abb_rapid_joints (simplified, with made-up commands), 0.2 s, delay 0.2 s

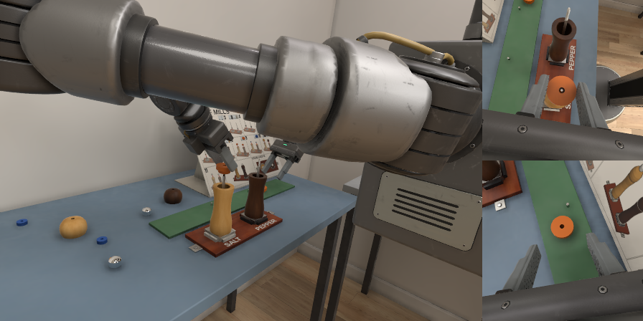R joints 97 44 -119 96 -30 23 -116, 563 -197 69, 6 64 -77, 100 -9 0, 63. L joints 101 52 -95 124 -50 20 -102, 444 154 195, -3 -64 -77, -100 5 0, 38. Torso joints 730. Camera -19 605 392, 65 -71 -28, -72 -69 9
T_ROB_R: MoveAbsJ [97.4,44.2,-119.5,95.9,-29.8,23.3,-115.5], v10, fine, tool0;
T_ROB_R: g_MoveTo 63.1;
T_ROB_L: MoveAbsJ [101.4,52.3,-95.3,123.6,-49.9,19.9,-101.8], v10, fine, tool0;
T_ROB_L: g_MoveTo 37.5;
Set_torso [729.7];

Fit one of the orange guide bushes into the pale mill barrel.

T_ROB_R: MoveAbsJ [97.5,44.2,-119.5,96.0,-29.9,23.4,-115.4], v10, fine, tool0;
T_ROB_L: MoveAbsJ [98.0,52.1,-98.7,123.2,-46.9,16.0,-105.3], v100, fine, tool0;
T_ROB_L: g_MoveTo 27.8;
Set_torso [728.3];
